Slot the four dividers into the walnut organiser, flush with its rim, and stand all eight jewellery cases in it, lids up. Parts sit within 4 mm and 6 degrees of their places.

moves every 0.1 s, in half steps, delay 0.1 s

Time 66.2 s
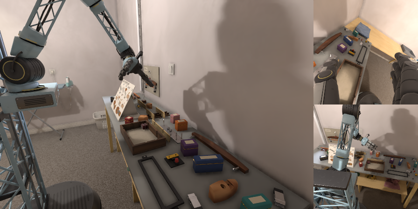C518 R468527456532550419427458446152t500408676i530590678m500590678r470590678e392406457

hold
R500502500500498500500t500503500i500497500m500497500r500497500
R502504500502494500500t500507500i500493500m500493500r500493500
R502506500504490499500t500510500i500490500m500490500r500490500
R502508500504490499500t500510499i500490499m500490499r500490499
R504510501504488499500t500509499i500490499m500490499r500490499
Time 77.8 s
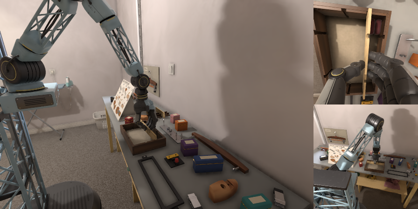C518 R479599453509599505589490544000t500488674i530511677m500511677r470511677e419431424

R500524502
R500520502
hold
R500502500
hold
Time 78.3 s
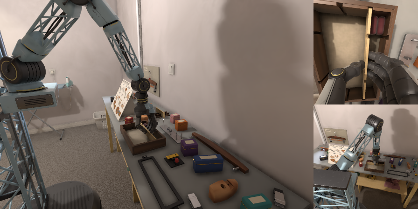C518 R479603453509599505589490544000t500488674i530511677m500511677r470511677e422433426

hold
Rt500509496i500494498m500494498r500494498
R500500500t500501500i500499500m500499500r500499500
Rt500499500i500501500m500501500r500501500
R500498500
Rt500500499i500501500m500501500r500501500
Rt500499500m500501500r500501500
R500500502t500500499i500501499
hold
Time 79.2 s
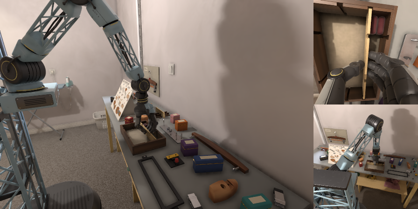C518 R479603453509599505589490544005t500485675i530514677m500514678r470513677e422433426

hold
R500480500
R500462502t500498500i500501501m500502500r500502500
R500446510t500493501i500505501m500506500r500506500
R501442523502500500500t500492501i500506501m500507500r500507500e469470483
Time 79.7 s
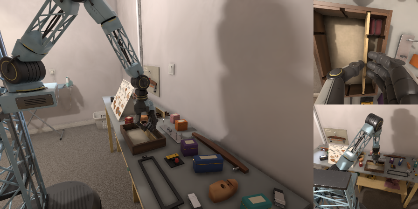C518 R479596454509599505589490544009t500483674i530516677m500516677r470515677e418429425

R502446546505500503500i500506500e475476490
R501454568505500503500e485482511
R504460599505500503500t500498501r500502501e497490530
R508464621505500503500i500501501e505496542
R510470629508500502500
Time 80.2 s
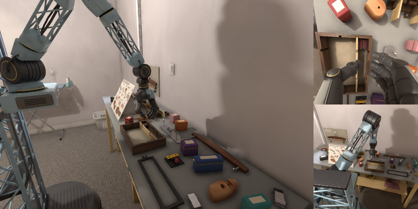C518 R480584476507599509589490543021t500476676i530521678m500521678r470521678e415424430

R510476631508500502500
R510478629505500503500
R512480632508500502500
R510482631508500502500
R508484631508502502500e519522553
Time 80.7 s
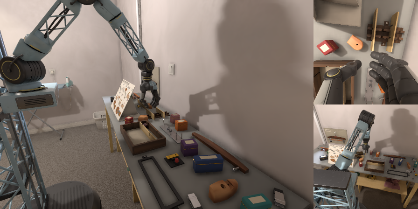C518 R482578511505599515590489543022t500476676i530522678m500521678r470522678e419427446

R501486631508502502500e519524553
R496488630508500502500
R487488630508500502500
R481492631508500502500
R475496630508500502500
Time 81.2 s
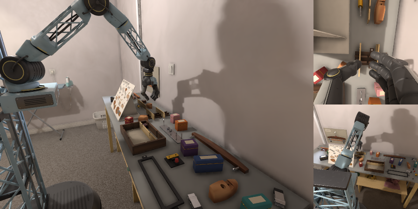C518 R480575547502598521590489541022t500476676i530522678m500521678r470522678e422434462

R472496627508500502500
R471496621506500499500e500524564
R473496613506500499500
R477498593
R482498572
